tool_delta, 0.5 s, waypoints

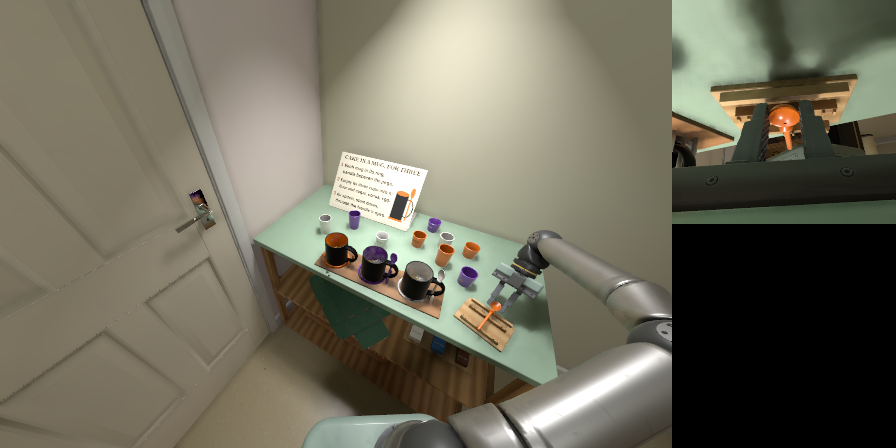R 494 624 382, -45 82 -36, 63 0 -78, 25. Camera 668, 0 62 78, 100 0 0

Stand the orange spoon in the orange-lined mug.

R426457430503533505475
